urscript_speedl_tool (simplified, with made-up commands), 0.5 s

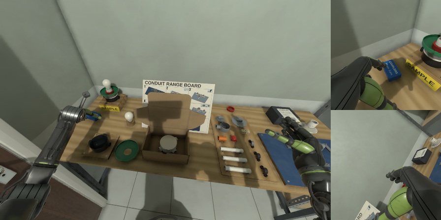R 389 315 271, -47 -9 88, 88 2 47, 96, tips 15 -12 123, 21 106 124, 4 106 125, -13 107 122, -28 104 102. L -436 505 521, 22 83 51, 91 1 -41, 96, tips 15 12 123, 24 -105 124, 6 -106 125, -10 -40 66, -21 -39 60. Base. Camera 1432, 0 67 75, 100 0 0

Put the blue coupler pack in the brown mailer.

right: speedl(in_tool([0.000, 0.000, 0.002, 0.00, 0.00, 0.00]), a=5)
right: rq_move(0)
right: set_thumb([0.000, 0.000, 0.000])
right: set_index([0.000, 0.000, 0.000])
right: set_middle([0.000, 0.000, 0.000])
right: set_ring([0.000, 0.000, 0.000])
right: set_little([0.000, 0.000, 0.000])
left: speedl(in_tool([0.013, -0.181, 0.038, 0.05, 0.04, -0.12]), a=5)
left: rq_move(0)
left: set_thumb([0.000, 0.000, 0.000])
left: set_index([0.000, 0.000, 0.000])
left: set_middle([0.000, 0.000, 0.000])
left: set_ring([0.000, 0.000, 0.000])
left: set_little([0.000, 0.000, 0.000])
set_base([0.000, 0.000, 0.000])
